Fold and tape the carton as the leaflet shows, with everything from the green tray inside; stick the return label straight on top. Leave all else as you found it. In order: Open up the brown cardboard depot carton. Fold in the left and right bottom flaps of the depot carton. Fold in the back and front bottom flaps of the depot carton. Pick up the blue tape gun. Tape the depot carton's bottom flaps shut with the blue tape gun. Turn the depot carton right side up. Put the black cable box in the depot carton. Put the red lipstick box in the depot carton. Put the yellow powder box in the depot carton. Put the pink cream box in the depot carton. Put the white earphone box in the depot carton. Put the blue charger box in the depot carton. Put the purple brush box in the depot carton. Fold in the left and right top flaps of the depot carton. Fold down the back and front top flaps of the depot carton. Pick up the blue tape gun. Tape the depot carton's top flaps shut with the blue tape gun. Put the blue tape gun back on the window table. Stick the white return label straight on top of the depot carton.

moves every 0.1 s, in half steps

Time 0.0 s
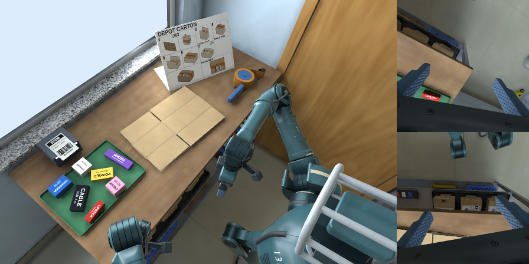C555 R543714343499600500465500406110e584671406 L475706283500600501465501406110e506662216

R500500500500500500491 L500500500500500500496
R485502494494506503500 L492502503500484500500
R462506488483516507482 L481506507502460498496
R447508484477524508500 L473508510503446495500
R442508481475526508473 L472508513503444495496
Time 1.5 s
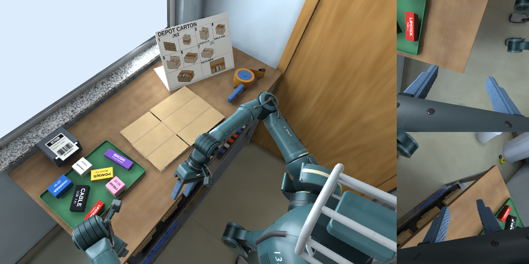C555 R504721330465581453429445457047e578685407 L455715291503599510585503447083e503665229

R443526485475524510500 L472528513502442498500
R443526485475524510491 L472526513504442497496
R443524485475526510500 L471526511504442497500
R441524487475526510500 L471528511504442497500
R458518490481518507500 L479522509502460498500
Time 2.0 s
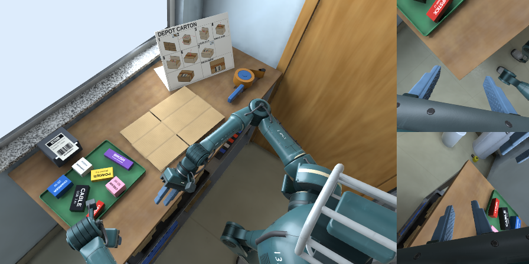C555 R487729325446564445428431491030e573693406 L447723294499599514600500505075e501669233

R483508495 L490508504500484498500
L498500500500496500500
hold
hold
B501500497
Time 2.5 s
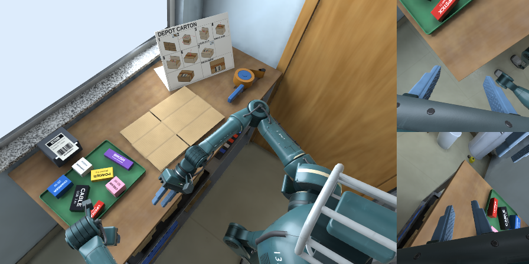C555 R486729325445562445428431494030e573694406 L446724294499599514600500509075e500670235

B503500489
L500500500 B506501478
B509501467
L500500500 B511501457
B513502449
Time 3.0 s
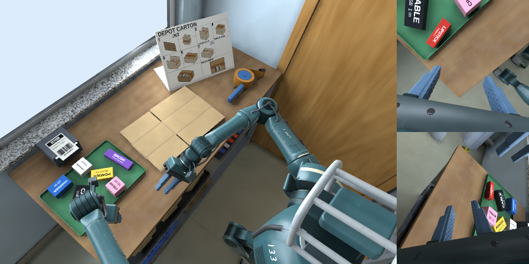C555 R487729340438562452428431502030e582694409 L444724314500599514600500496075e493670246

B516502441
B518502434
B519501430
B519501426
B520502424
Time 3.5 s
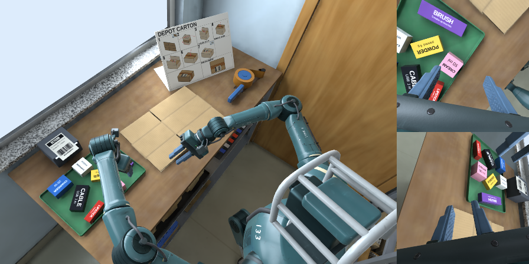C555 R498729373428562470431431521030e606694414 L449723359504599513595500470075e478670279

B520502423
B520502425
B519501428
B518501432
R500500500 B516501438
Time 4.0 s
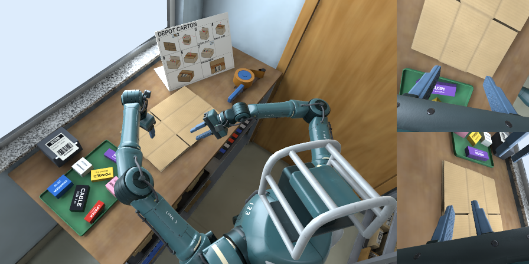C555 R517729402422562491440431540030e633694412 L467724403508599511583500445075e472670319

B515502445
B512502454
B510501463
B507501473
B504501483
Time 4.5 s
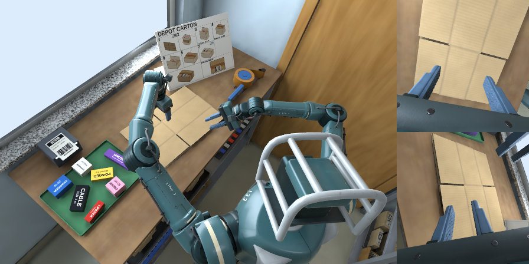C555 R530729416422562503446431548030e648694407 L481724423509599510574500433075e474670342

hold
hold
hold
hold
R500504500 L502506502
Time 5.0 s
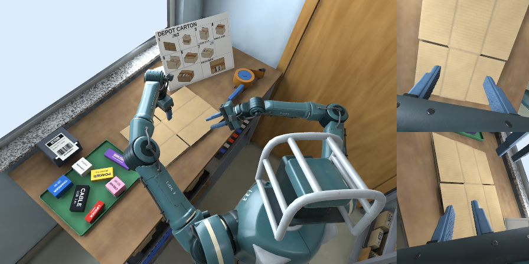C555 R531729416422562503447431548030e649694407 L481724424509599510574500433075e474670343

R502522502502500502500 L512534512502500498500
R502542502503500504500 L524564525505502495500
R505550503503500504500 L529576530507502495500
R505552503505502503500 L529576528507502495500
R505550503505502503500 L529576528507502493500
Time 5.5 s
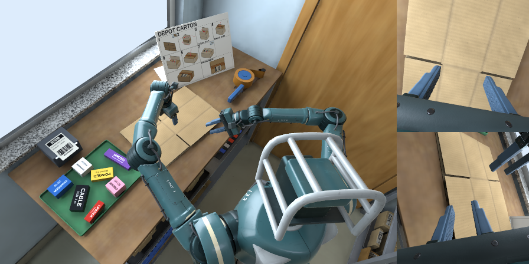C555 R531740416420560506449428547030e650700406 L488742430514598515573500432075e475678347

R503550504505500503500 L525574529505500493500
R501546506503500504500 L520562521503500495500
R497544505 L514550512504502497500
R495540505 L505538505
R491536507e486512502 L502530502
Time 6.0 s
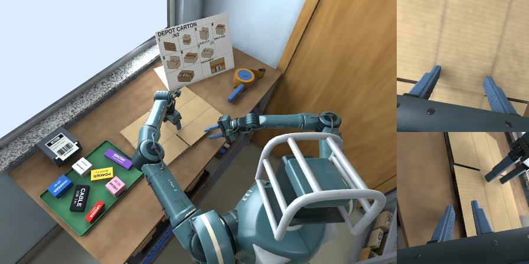C555 R531753418419558506451426546030e650706406 L492756434517597517572500431075e477688352

R488522512e483502505 L500516500
R482506517
R481502519 L500508500
R481500519502500502500
R486490512505500505500
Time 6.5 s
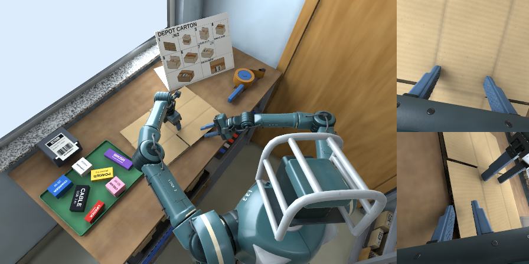C555 R526754422418557507451425545031e645707408 L492757435517597518573500431075e477689352

R491480509510498511497
R491478507509492517500 L502508498
R487484510505486521496
R484486513506482523500
R484488513506480523496
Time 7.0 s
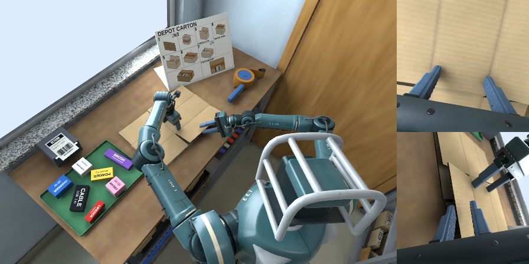C555 R524750424410543500460416535023e646713406 L491757435517597518573500431074e477689352

R486488512504480526500
R487488510504480524500
R491490507504488516500
hold
hold
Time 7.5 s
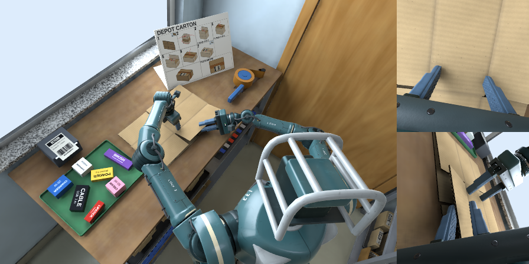C555 R523749426406532491467410529023e645728402 L491757435517597518573500431074e477689352

R496494503500502502477
hold
hold
hold
hold
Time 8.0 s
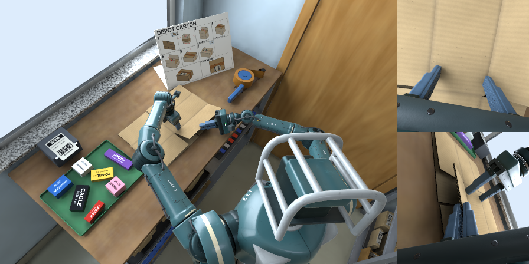C555 R522748426405531491468410528003e645728402 L491757435517597518573500431074e477689352

R496498503498500502500
hold
hold
R496500503498502500511
hold
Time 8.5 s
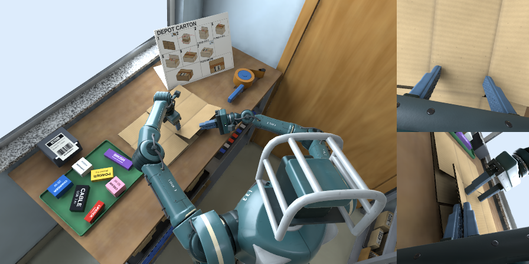C555 R522748426405530491469409529010e645729402 L491757435517597518573500431074e477689352

hold
hold
R498496502500500500500
R493498505500500498500
R485498510501500496500
R482498513501500496500
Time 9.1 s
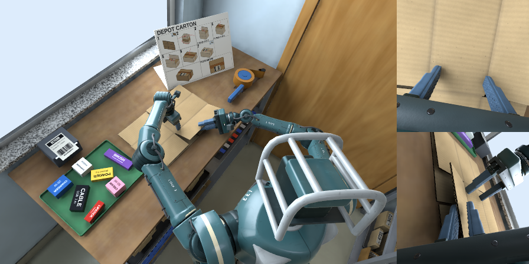C555 R521749427406532491466410528015e643728403 L491757435517597518573500431074e477689352

R482498513501500496500
R489498510
R495496505
hold
R498496502500500500485
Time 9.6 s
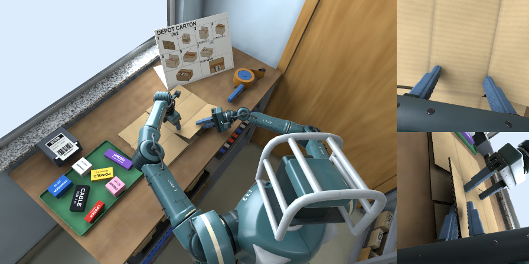C555 R519749428407534491465411528015e640727404 L491757435517597518573500431074e477689352

hold
hold
hold
hold
hold
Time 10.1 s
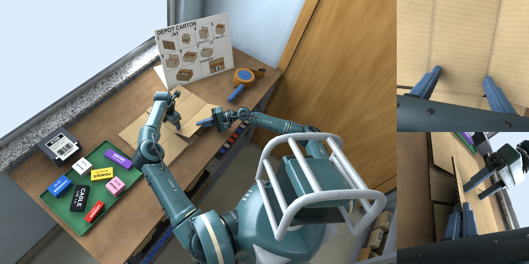C555 R519749429406534491465411528003e640727404 L491757435517597518573500431074e477689352

L494468499498492500500
R500498502 L483434497498482498491
R512502502 L477432481498468488500e475456471
R523504505 L478456461495458479483
R529502506 L480472448494452475500
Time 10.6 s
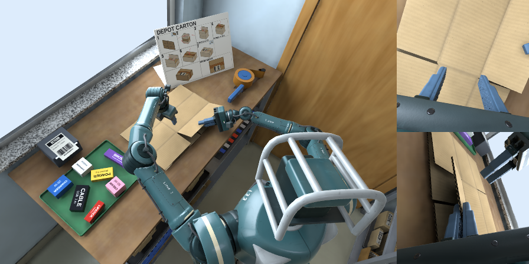C555 R522748430406533491466410528003e642728403 L487744429522595520588489454054e472681346

R531502505 L481478444494448473487
R533502507 L481480442493448471500
R531502505 L481482442491448471487
R531502507 L479488443491446469500
R531502507 L479496445493446471487
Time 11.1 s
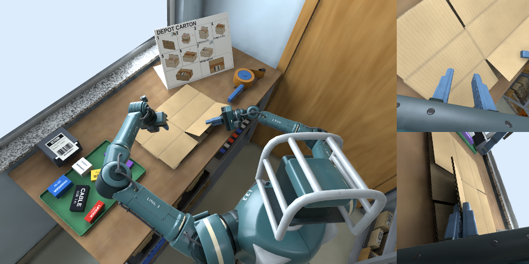C555 R531748431406533491466410528003e649728401 L481740413536589530592462503029e457677326

R531502507 L479504445493448471500
R531502507 L479510445493448471487
R531502507 L479514445493448471500e467526420
R531502507 L477518445491448471486e471538416
R531502505 L478518447491448471500e477542415
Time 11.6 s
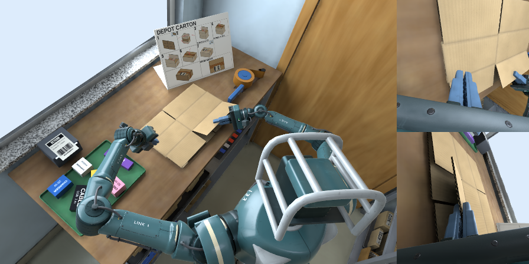C555 R539749433406533491466410528003e655728399 L475743397541580544565441548000e447683302

R529502506 L480516450494452473500e483542420
R519502505 L487510468495470483500e492526447
hold
hold
hold
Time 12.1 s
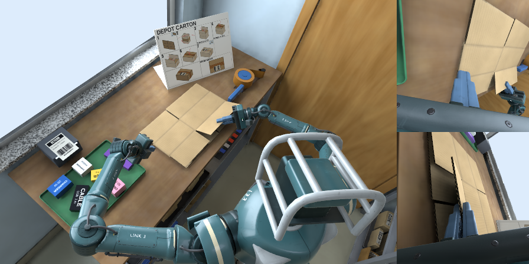C555 R543749434406533491466410528003e658728398 L473745392540577550548436560000e445689291

hold
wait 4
L505534505
R500502500500500498500 L511566508500498500500
R500500500504500501500 L514568510
R500494498507500507500 L514550512
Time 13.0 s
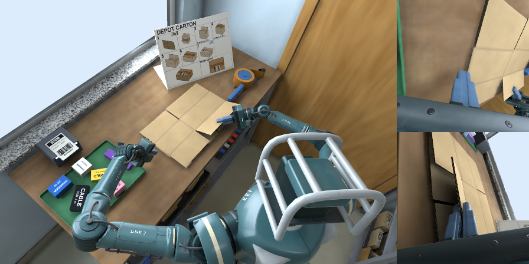C555 R543748434406532491467409527003e658729397 L475755393540577550548436560000e445691295

R501486494515500516500 L512528512
R498476490520500523500 L510510511
R496460484522498527500 L507502507
R489446479522498527500 L503502506
R480432473518500522500e501504496
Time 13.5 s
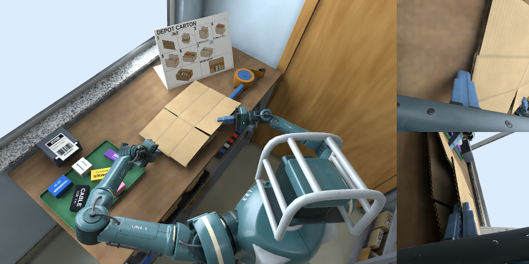C555 R542740430401513495487401510003e660736393 L478759396540577550548436560000e445692299

R470424466510500515500 L502500500502500500500
R465424459 L502500500504500497500
R460428454
R456434448500500502500 L500500500504500497500
R452442441 L500500500505500495500
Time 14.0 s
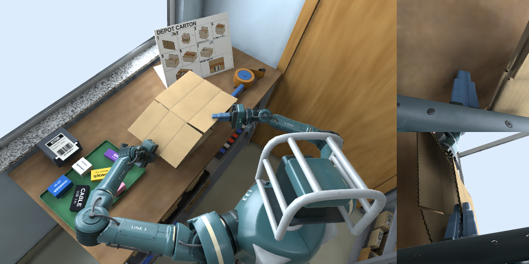C555 R532720419400507497493400505003e659725399 L478759396541575552547434558000e445693298

R452456439e475428532 L500500500505500495500
R448474437e463414534 L505500503504500497500
R443488432 L505500505502500500500
R442500428501492492500 L507500505502500502500
R445504432e430384519 L507500505500498502500
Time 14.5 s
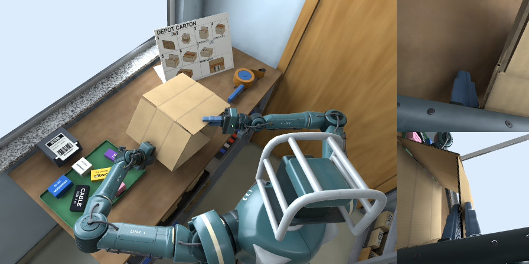C555 R521710403400502498498400506010e651699406 L477759395546568557542427553000e444696294

R458510452
R479516479 L505500505495500505500
hold
hold
R488518486
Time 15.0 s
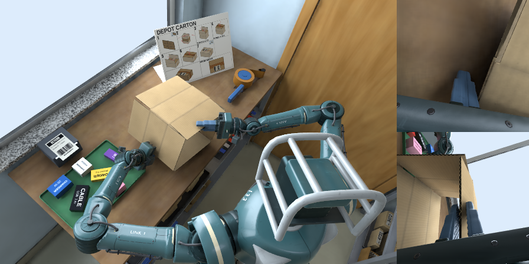C555 R516709398400502497498400506013e644691408 L477759395545568557542427554000e444696294

R478518475
R473520470
R475522471
R476524473
R476524473
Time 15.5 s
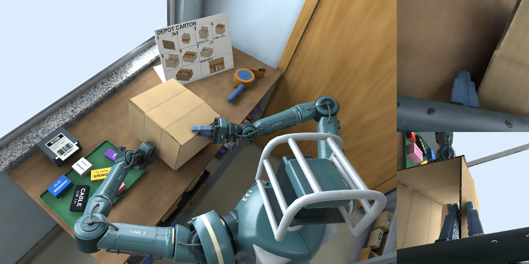C555 R511710391400502496498400506014e636686408 L477759395545569557543428554000e444696295

R476524473
R478524477
R486514486 L505500503
R495514497
hold
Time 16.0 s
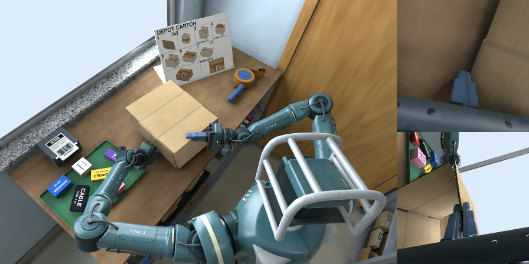C555 R507712386400504496496400505003e629682408 L477759396544570556543429555000e444695295

hold
R500514502 L514498514507502495500
R500516500 L522498523511502490500
R498518500 L522496527513500490500
R498520500 L520496527513498490500
